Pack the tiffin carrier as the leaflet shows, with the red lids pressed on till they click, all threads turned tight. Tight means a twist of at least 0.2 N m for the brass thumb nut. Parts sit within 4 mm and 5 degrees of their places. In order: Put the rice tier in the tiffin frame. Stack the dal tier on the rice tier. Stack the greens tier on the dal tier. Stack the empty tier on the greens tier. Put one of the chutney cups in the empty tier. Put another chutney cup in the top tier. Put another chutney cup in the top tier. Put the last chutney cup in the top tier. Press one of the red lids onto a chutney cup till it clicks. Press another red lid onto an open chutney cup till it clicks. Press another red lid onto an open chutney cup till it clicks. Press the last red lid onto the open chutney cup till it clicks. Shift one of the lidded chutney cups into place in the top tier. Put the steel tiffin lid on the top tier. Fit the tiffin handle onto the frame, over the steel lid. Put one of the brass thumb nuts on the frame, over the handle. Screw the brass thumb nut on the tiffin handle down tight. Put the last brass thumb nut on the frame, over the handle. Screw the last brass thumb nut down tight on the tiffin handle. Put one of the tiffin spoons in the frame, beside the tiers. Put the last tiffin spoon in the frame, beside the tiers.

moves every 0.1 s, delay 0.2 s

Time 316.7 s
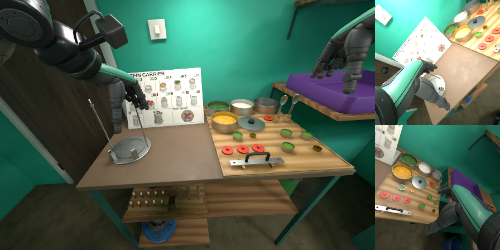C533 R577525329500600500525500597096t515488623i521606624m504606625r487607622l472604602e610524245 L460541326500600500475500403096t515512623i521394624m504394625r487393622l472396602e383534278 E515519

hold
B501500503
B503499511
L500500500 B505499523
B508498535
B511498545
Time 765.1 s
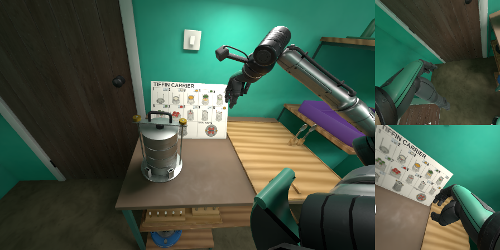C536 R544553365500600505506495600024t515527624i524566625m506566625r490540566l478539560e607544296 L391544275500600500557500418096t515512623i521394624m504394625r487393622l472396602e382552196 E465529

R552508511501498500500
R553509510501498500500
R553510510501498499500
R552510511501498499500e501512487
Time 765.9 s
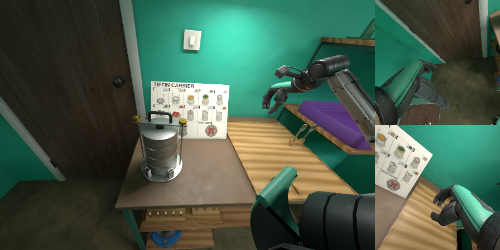C536 R590562375499600507500493600024t515527624i524566625m506566625r490540566l478539560e612559278 L391544275500600500557500418096t515512623i521394624m504394625r487393622l472396602e382552196 E465529

R552510511
R552510510501498500500
R552510510501498500500e498496510
R552511511502498499500e497495514
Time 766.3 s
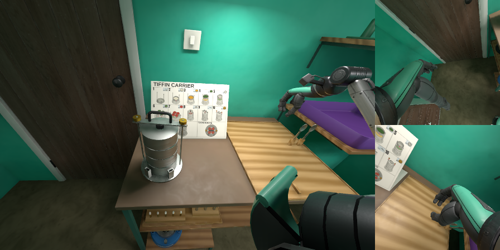C536 R616567380499600508497492600024t515527624i524566625m506566625r490540566l478539560e612558278 L391544275500600500557500418096t515512623i521394624m504394625r487393622l472396602e382552196 E465529

R551512511e497490517
R550512510501499499500e497484521
R546513510501498499500e494481523
R535514508e492486521
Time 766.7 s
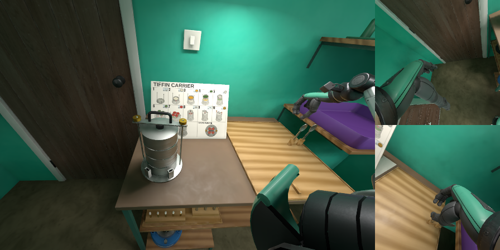C536 R635572384499600509495491599024t515527624i524566625m506566625r490540566l478539560e611556283 L391544275500600500557500418096t515512623i521394624m504394625r487393622l472396602e382552196 E465529

R523514505e494490516
R511510503
R503504501
R500500501
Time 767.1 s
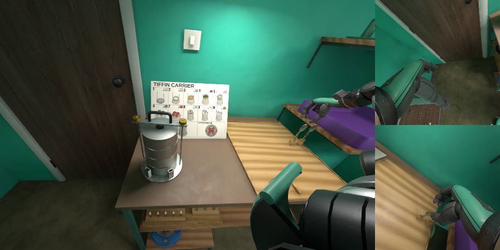C536 R651578387499600510493490599024t515527624i524566625m506566625r490540566l478539560e608549292 L391544275500600500557500418096t515512623i521394624m504394625r487393622l472396602e382552196 E465529

R500500500
hold
hold
R502511502
R504522504
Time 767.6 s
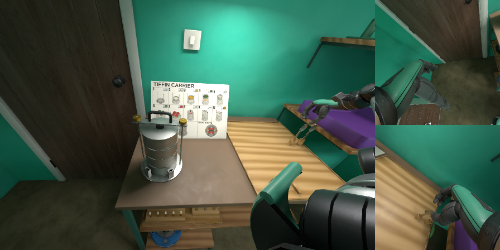C536 R652579387499599510493490599024t515527624i524566625m506566625r490540566l478539560e608549293 L391544275500600500557500418096t515512623i521394624m504394625r487393622l472396602e382552197 E465529

R504524504
R502520501
R501512500
R500505499
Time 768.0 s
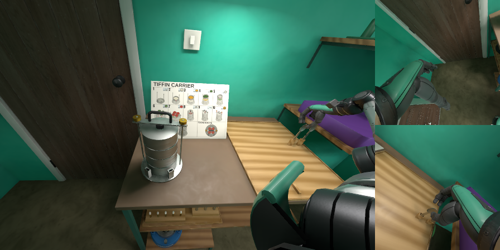C536 R653587389499600510493490599024t515527624i524566625m506566625r490540566l478539560e607549294 L391544275500600500557500418096t515512623i521394624m504394625r487393622l472396602e382552196 E465529

hold
hold
hold
hold
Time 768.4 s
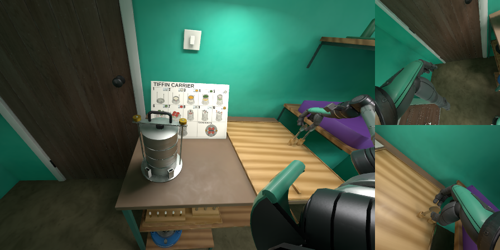C536 R653590388499599510493490599024t515527624i524566625m506566625r490540566l478539560e607550294 L391544275500600500557500418096t515512623i521394624m504394625r487393622l472396602e382552196 E465529

R500500500t500504500i500496500m500495500
hold
Rt500504500m500495500
Rt500503500i500496500m500495500
Rt500503500i500496500m500495500
Rt500503500i500496500m500495499
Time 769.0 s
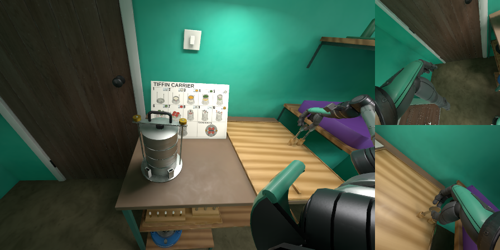C536 R653590388499599510493490599015t515531624i524562625m506560625r490540566l478539560e607550294 L391544275500600500557500418096t515512623i521394624m504394625r487393622l472396602e382552197 E465529

Rt500503500i500496500m500494499
Rt500503500i500496500m500495500
Rt499503500i500496500m500496500
Rt499504500i500495500m500497500
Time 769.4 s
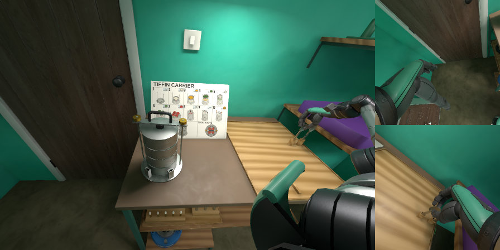C536 R653590388499599510493490599006t516534624i524557625m506555625r490540566l478539560e607550294 L391544275500600500557500418096t515512623i521394624m504394625r487393622l472396602e382552197 E465529

Rt500499500i500495500m500501500
Rt500502499i499500499m500499499
Rt501506498i499499499m500496498r500500499l501500499
Rt501509497r500500497l501500497
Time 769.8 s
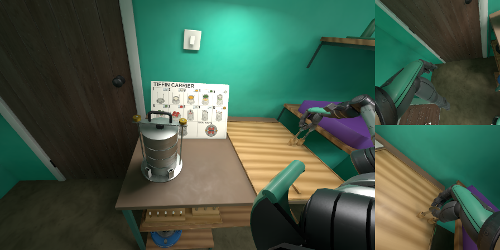C536 R653590389499599510493490599003t515535625i524553626m506553626r490540566l478539560e607550294 L391544275500600500557500418096t515512623i521394624m504394625r487393622l472396602e382552197 E465529

R500496500
R500489500t500507498i499497499m499496498r500500497
R500480500r500500497l500500498
R500472500l500500498
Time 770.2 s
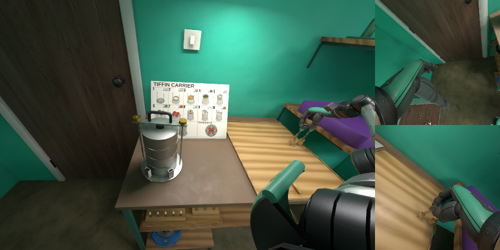C536 R653589388499599510493490599001t516537624i524554625m507553625r490540563l479539557e607550294 L391544275500600500557500418096t515512623i521394624m504394625r487393622l472396602e382552196 E465529

R499470500r500500497l500500498
R499474500t500507498r500500497l501501498
R500483500
R500494500t500506498r500501498l500501498
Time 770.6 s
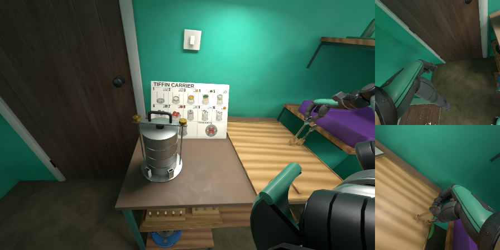C536 R653576389499599510493490599001t515537624i523554625m506552625r490540560l479540554e607545295 L391544275500600500557500418096t515512623i521394624m504394625r487393622l472396602e382552197 E465529

hold
R501502500
Rr499501499l500501499
hold
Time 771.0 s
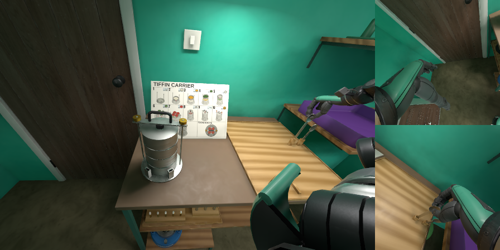C536 R653575389499600510493490599001t515537624i523554625m506552625r490541558l479541553e607544296 L391544275500600500557500418096t515512623i521394624m504394625r487393622l472396602e382552196 E465529

hold
R494489499t499506498r500501499
R488478497
R484470495
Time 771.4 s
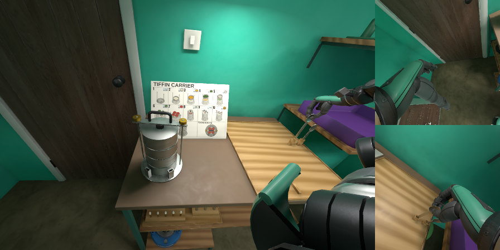C536 R653575389499600510493490599001t515537624i523554625m506552625r490542557l478542552e607544296 L391544275500600500557500418096t515512623i521394624m504394625r487393622l472396602e382552196 E465529

R481465494
R479462495t500508498m500495498r500501499l500500499
R477462495t500509498
R477464495t500510497i499496499e498499503
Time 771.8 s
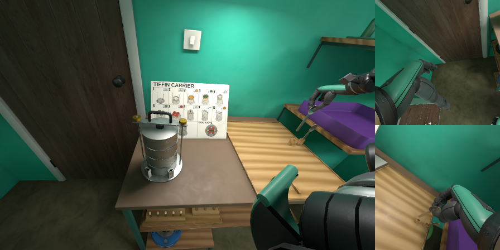C536 R646561387499599510493490599001t515537624i523553625m506552625r490542557l478542552e609546292 L391544275500600500557500418096t515512623i521394624m504394625r487393622l472396602e382552197 E465529

R479468495m499494498
R482478496m499494497
R486489497t499508497i500496498
R493496498t499506498i500497499m500495498
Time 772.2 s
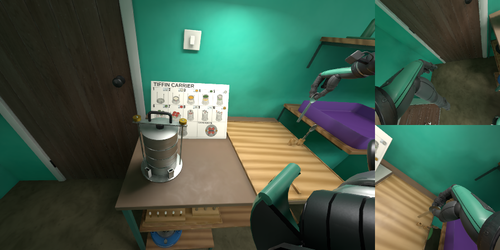C536 R636547385499599511493489599001t515537624i523554625m506552626r490543556l478542551e609545293 L391544275500600500557500418096t515512623i521394624m504394625r487393622l472396602e382552196 E465529

Rm500496498
Ri500498499
hold
B499500500
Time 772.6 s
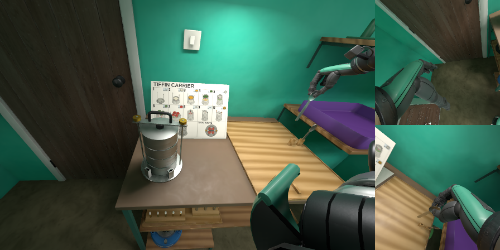C536 R634545384499599510493490599001t515537624i524553625m506552625r490543556l478542551e609546292 L391544275500600500557500418096t515512623i521394624m504394625r487393622l472396602e382552196 E465529

B493503500
B481508499
B467514498
B455518498
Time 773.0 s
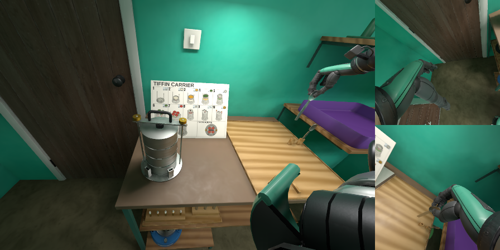C536 R634546384499600510493490599001t515537624i524553625m506552625r490543556l478542551e609545292 L391544275500600499557499418096t515512623i521394624m504394625r487393622l472396602e382552196 E465529

B448521498
B445522497
B446522497
B451520498
